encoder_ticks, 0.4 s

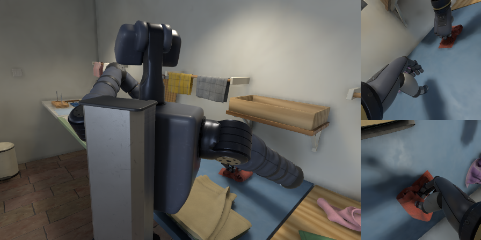R joints 47 43 -51 106 46 -96 -39, 517 -278 41, 15 -68 -72, 25 73 -64, 12, tips 15 32 125, 21 59 126, 4 59 126, -13 55 122, -29 56 110. L joints 120 17 -147 104 160 7 -38, 551 15 103, 11 -14 -98, -59 79 -18, 40, tips 15 -19 124, 21 -74 126, 4 -74 125, -12 -75 122, -28 -77 109. Torso joints 657. Base. Camera -454 -217 556, 93 24 -27, 27 -96 5
2579,2541,1462,3250,2573,954,1610,12,15,32,125,21,59,126,4,59,126,-13,55,122,-29,56,110,3410,2238,377,3226,3869,2126,1615,40,15,-19,124,21,-74,126,4,-74,125,-12,-75,122,-28,-77,109,657,0,0,2048

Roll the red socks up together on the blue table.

2579,2550,1468,3255,2579,952,1606,35,15,22,124,21,72,125,4,72,126,-13,72,121,-28,74,109,3410,2238,377,3226,3869,2126,1615,40,15,-19,124,21,-74,126,4,-74,125,-12,-75,122,-28,-77,109,657,0,0,2048
